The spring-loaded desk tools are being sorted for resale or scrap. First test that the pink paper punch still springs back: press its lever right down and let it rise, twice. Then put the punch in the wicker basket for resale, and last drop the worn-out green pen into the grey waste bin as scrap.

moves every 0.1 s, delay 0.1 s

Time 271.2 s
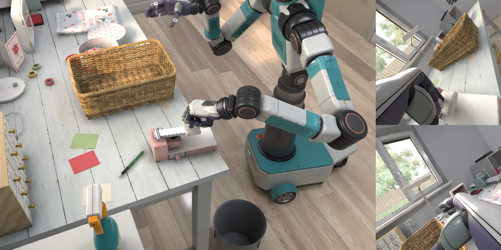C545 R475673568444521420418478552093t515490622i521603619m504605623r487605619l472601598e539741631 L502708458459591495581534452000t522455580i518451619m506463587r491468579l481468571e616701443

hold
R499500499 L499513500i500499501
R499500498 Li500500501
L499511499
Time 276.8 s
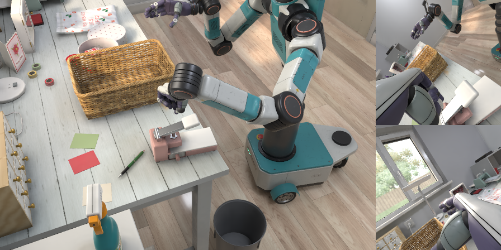C545 R475673568444521420418478552093t515490622i521603619m504605623r487605619l472601598e539741631 L491691456488599497524500403000t522455580i518450619m506463587r491468579l481468571e566683446

hold
L501500499
L502499499
hold
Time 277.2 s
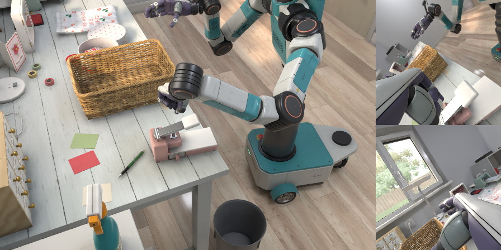C545 R475673568444521420417478552093t515490622i521603619m504605623r487605619l472601598e539741631 L491691455488599497524500403000t522455580i518450619m506463587r491468579l481468571e567683446

hold
L500500500
L500500501t499500504i500496502m500500502
Lt498506520i499481504m499493513r500498508l499499503
Lt495526537i500468504m498475529r498485529l498494516
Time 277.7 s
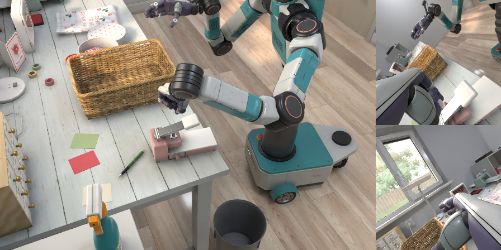C545 R475673568444521420417478552093t515490622i521603619m504605623r487605619l472601598e539741631 L491691455488599497524500403000t521457593i517438622m506460596r491467584l480468573e567683446

Lt494548536i502460500m497445533r496454542l493469533
Lt495549521i504465496m499446522r497438531l491447529
Lm500463507r499450513l494444512
Lm501480499r500468499l496459495
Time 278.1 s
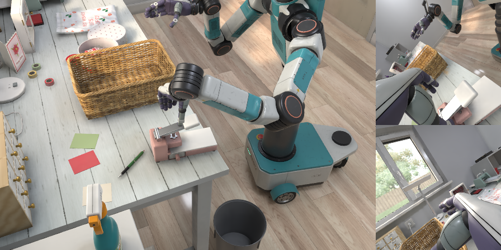C545 R475673568444521420417478552093t515490622i521603619m504605623r487605619l472601598e539741631 L491691456488599497524500403089t515506623i520400620m504405624r487410622l472419606e567683446

Li501497499r500485497l500480493
Lt500501500i501501500m500498499r500493498l501495498
L500503500t500496500i500504502m500504500r500502499
L500508500
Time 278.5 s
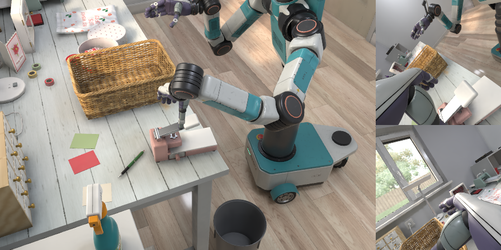C545 R475673568444521420417478552093t515490622i521603619m504605623r487605619l472601598e539741631 L491691456488599497524500403093t515509622i521399620m504398623r487396620l472401600e567683446

L500516500t500496500i500502501r500503499
L500525500t500499500i500499500r500502499
L500530500t500492501i500503501m500503500e510508497
L500530500t500499500i500501501m500501500r500501500
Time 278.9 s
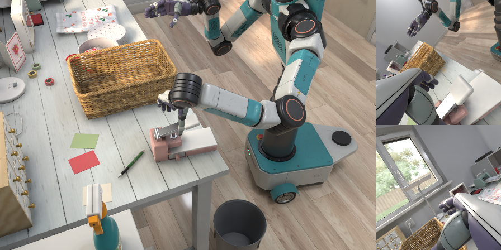C545 R475674568444521420417478552093t515490622i521603619m504605623r487605619l472601598e539741631 L491701455488599497524500403088t515504622i521401620m504401623r488400619l472402600e570687445

L499529500t500496501i500503501m500501500
L497530501t500503499i500501500r500502500
L498526500t500499499i500504501m500504500r500505500l500503501
L499521500t500495499i500505501m500507500r500506500l500506503
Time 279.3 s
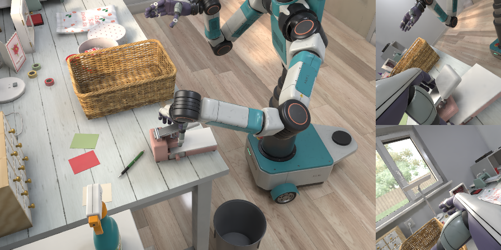C545 R475673568444521420417478552093t515490622i521603619m504605623r487605619l472601598e539741631 L490714455488599497524500403084t515502622i521404621m504403623r488403619l472403601e573691445

L500516500t500491500m500504500r500506500l500507503
L500512500t500496500i500504501m500504500r500506500
L501508500t500497500i500504501m500504500r500505500l500498499
L502505498t500498500
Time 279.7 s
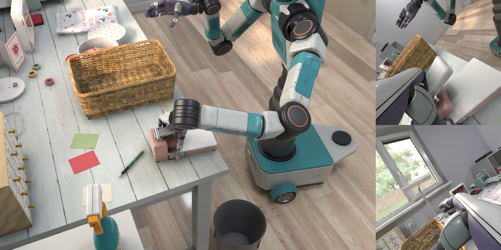C545 R475673568444521420418478552093t515490622i521603619m504605623r487605619l472601598e539741631 L490719456487599497524500403071t515495622i521410623m504409623r488410619l471405602e573693445

Lt500497500i500506501m499500500r500504500l501498499
Lt501484500i500511501m500502500r500504500l500499499
Lt502472496i500517500m500506499
L501501499t502471494i500517499m500508499l500502501
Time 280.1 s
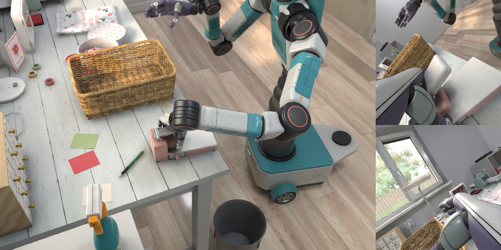C545 R475674568444521420417478552093t515490622i521603619m504605623r487605619l472601598e539741631 L490720456488599497524500403052t516483622i521419624m504413623r488415619l472402600e573693445

Li500516499m500509499r500501500l500504502
Lt501477493i499519497m500508499r500504500l500505502
Lt501476493i499520497m500506499r500507500
L502500499t501474493m500506499
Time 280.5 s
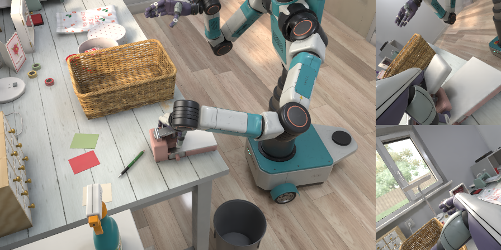C545 R475674568444521420417478552093t515490622i521603619m504605623r487605619l472601598e539741631 L490720456488599497524500403047t515482622i521421623m504420622r488419619l472403601e573693445

Ll500501501
L502497499t502474492r500505500
L501493499
R501499500 L501483499l501505502
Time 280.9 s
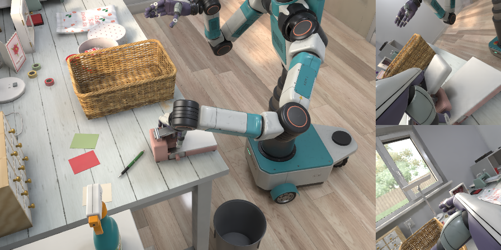C545 R475674568444521420418478552093t515490622i521603619m504605623r487605619l472601598e539741631 L490719456489599496524499403047t516482622i521421623m504420622r488420619l472402601e573693445

L501471500
L501457500
R501499500 L501451500t499473492r500504499l500501500
L501450501
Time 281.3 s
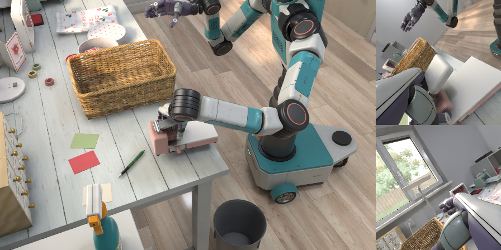C545 R474673568444521420417478552093t515490622i521603619m504605623r487605619l472601598e539741631 L490702455488599497524500403047t517483622i520421623m504421622r487422619l472405601e570688445

L501451501l500499500
L498452504t499472491m500504499l500497499e484478504
L495454509l500499500e485474504
L487463521500499500500r501503500l501503501e482478507
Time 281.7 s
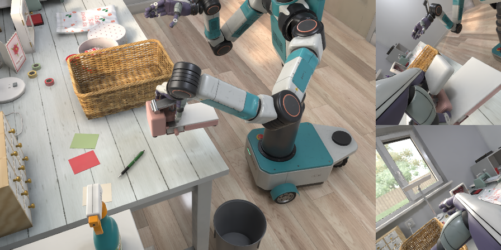C545 R475673568444521420417478552093t515490622i521603619m504605623r487605619l472601598e539741631 L489685457488599497524500403047t516483622i520421623m504420622r487421619l472402600e564679447

L479475531e476487512
L472486540500499500500e473494516
L470493543500498500500t499473492l499500500
L469496544500498500500
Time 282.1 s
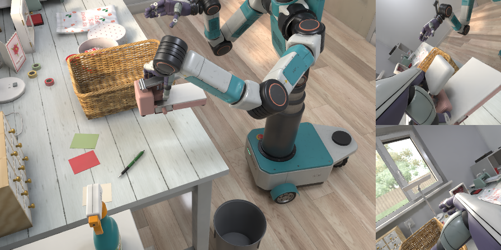C545 R475674568444521420418478552093t515490622i521603619m504605623r487605619l472601598e539741631 L476679475488599497527500404047t516483622i520421623m504421622r488421619l472404601e552675453

L469498545500498500500
L469497545m501504500r500504500l500499500
L470496544500498501500
L471496544500498501500
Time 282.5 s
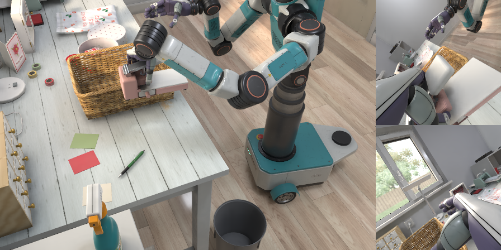C545 R475673567444521420417478552093t515490622i521603619m504605623r487605619l472601598e539741631 L464680491489599496529500404047t515483622i520421623m504420622r488421620l472402600e540674463

L470497544501498501500l500504502
L469497545500498500500e476490532
L469497545500498500500e476487535
L470496544500498501500m500504499l501504502e478486536
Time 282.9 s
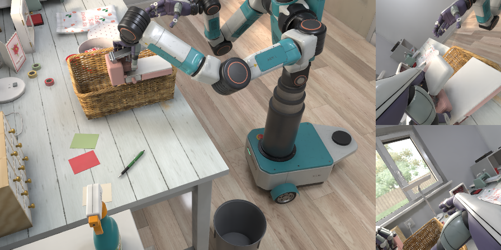C545 R474674568444521420418478552093t515490622i521603619m504605623r487605619l472601598e539741631 L450680511489599496532500405047t515483622i520421623m504421623r488421620l472404601e529671478

L472497541e481486537
L476496535500499501500e485486535
L481496527500499501500e489488530
L487496518e494491522
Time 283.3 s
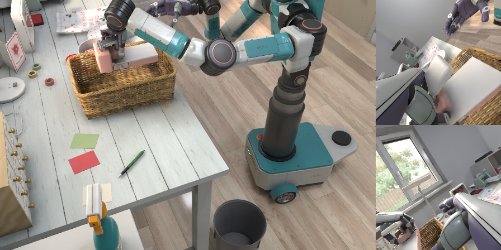C545 R474674568444521420418478552093t515490622i521603619m504605623r487605619l472601598e539741631 L439680527489599496534500406047t516483622i520422623m504421622r488421620l472404602e522665493

L493496511500499500500e497493514
L497496506e499496508
Le500497503
hold
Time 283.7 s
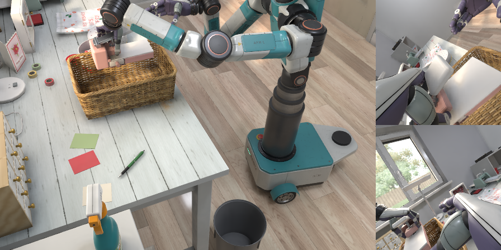C545 R474674568444521420417478552093t515490622i521603619m504605623r487605619l472601598e538741631 L436680530489599496535500406047t516483622i520422623m504421622r488421620l472404602e520663497

Lt498472491
hold
hold
L502496501
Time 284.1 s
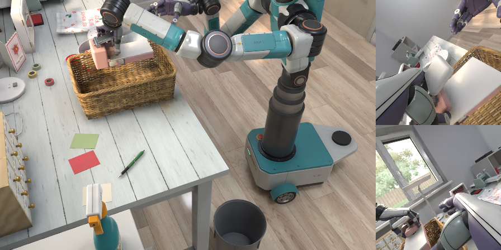C545 R474674568444521420417478552093t515490622i521603619m504605623r487605619l472601598e538741631 L436680530489599496535500406047t516483622i520422623m504421622r488421620l472404602e520663497

L502495502
hold
L501495501
L501496499
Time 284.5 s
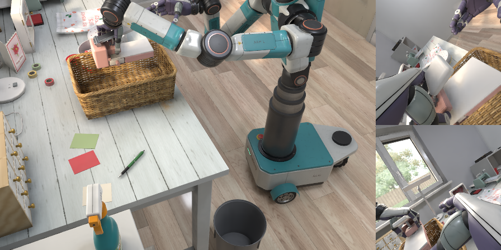C545 R475674568444521420418478552093t515490622i521603619m504605623r487605619l472601598e539741631 L437680531489599496534500406047t516483622i520422623m504421622r488421620l472404602e520663498

hold
L502497500
L502502500
L501508500
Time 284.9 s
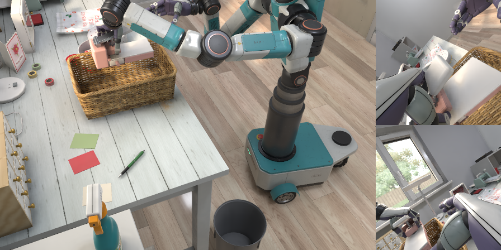C545 R474674568444521420417478552093t515490622i521603619m504605623r487605619l472601598e538741631 L437681530489599496535500406047t516483622i520422623m504421622r488421620l472404602e520664497

L501517501
L501526502t497472491i501518497
L501535501
L502540500
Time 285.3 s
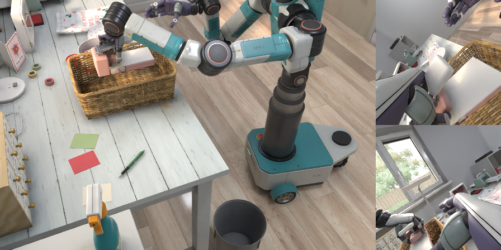C545 R474674568444521420417478552093t515490622i521603619m504605623r487605619l472601598e538741631 L436696530489599496535500406047t515483622i522422623m504421622r488422620l472404602e521673494

L502540500
L501537500i499516498l500502501e507521494
L501529501
L502521501
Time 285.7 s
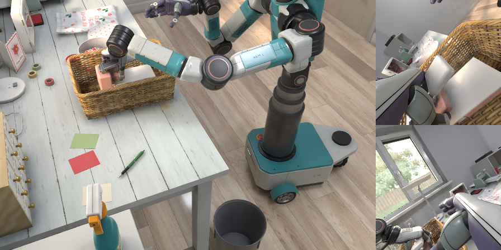C545 R474673568444521420417478552093t515490622i521603619m504605623r487605619l472601598e539741631 L437712530489599496535500406047t515483622i521422623m504421622r488421620l472404601e523683491

L502514501
L501510500
L501506500
L501505501
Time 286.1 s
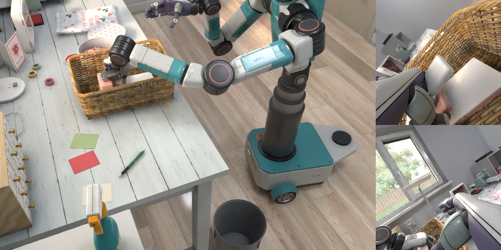C545 R475673568444521420417478552093t515490622i521603619m504605623r487605619l472601598e539741631 L437717530489599496535500406047t514483622i521422623m504421622r488421620l472404601e524687491

L501502501
L501502500
hold
hold
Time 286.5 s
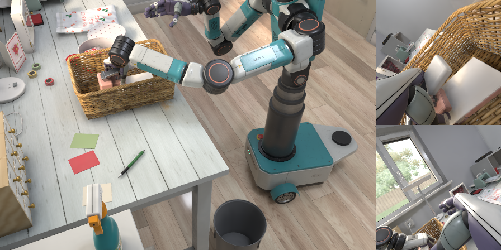C545 R474674568444521420418478552093t515490622i521603619m504605623r487605619l472601598e539741631 L437717531489599496534500406047t514483622i521422623m504421622r488421620l472403601e524686492

L501504498t499482496i500511499m500502500r500503500l500501501
L502503497t500496499i500503500m500501500r500501500l500501500
L502502496t500501500i500499500m500499500r500499500l501500500
L502501496l500499500
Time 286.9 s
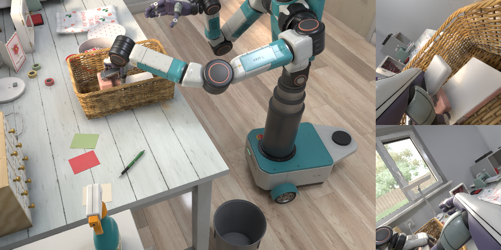C545 R475674568444521420417478552093t515490622i521603619m504605623r487605619l472601598e539741631 L437717531489599496534500406049t514484622i521420623m504420623r488420620l472402601e524687492

L501500497t500501500m500499500r500499500
L501500497i500499500m500499500r500499500
L501499498t500504500i500497500m500496500r500496500l500498499
L501498498t500507500i500492500m500492500r500491500l499496498
L501495498t500510500i500489499m500490500r500489500
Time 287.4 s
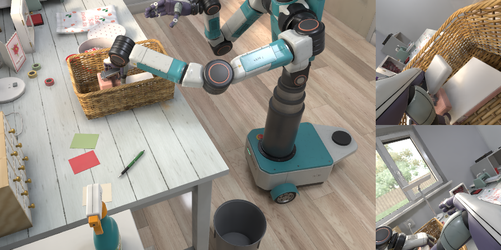C545 R475674568444521420417478552093t515490622i521603619m504605623r487605619l472601598e539741631 L437717531489599496534500406056t514487622i521417623m504416623r488416620l472400599e524686492

L501492499t501511500i500486497m500489500r500490499l500499499
L501487500t501508500i500489497m500494500r500493499
L501481500i500497499r500495499
R501499500 L501473501t500502500i500502500r500498500
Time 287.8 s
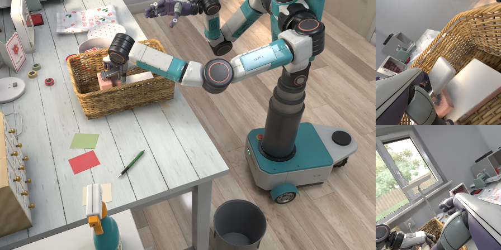C545 R475674568444521420418478552093t515490622i521603619m504605623r487605619l472601598e539741631 L437713530489599496534500406080t515499622i521401621m504405623r488405619l472398598e523684492

L500469500i500504501
L500463499r500501500
L501460499r500501500
L501463500
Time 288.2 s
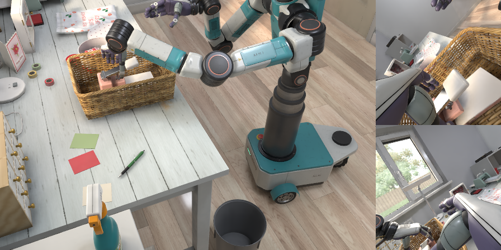C545 R475674568444521420417478552093t515490622i521603619m504605623r487605619l472601598e539741631 L437698530489599496535500406079t515500622i521405622m504405623r488404619l472398598e522675494

L500470500
L500479500
L501487501l500500501
Ll500501501
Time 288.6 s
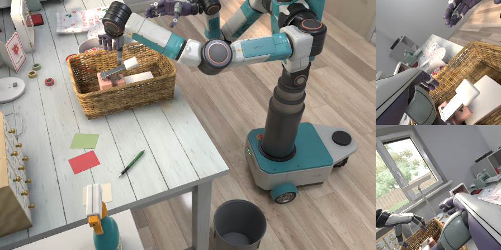C545 R475673568444521420417478552093t515490622i521603619m504605623r487605619l472601598e539741631 L437687530489599496535500406079t515500622i521405622m504405623r488404619l472398598e521668496

hold
L500499500l500502501
Ll500502501
Ll500502501
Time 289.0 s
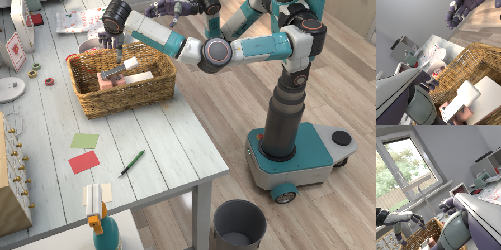C545 R475674568444521420417478552093t515490622i521603619m504605623r487605619l472601598e539741631 L437686530489599496535500406079t515500622i521405622m504405623r488404619l472401600e521668496

Ll500502501
Ll500502501
Ll500502501
L500500500l500502501
Ll500502501
Ll500502501
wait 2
Li500499500m500501500
Lt500503500i498497499m500512500r500507501l500502501
Lt500506500i497494498m500529494r500528498l500513504
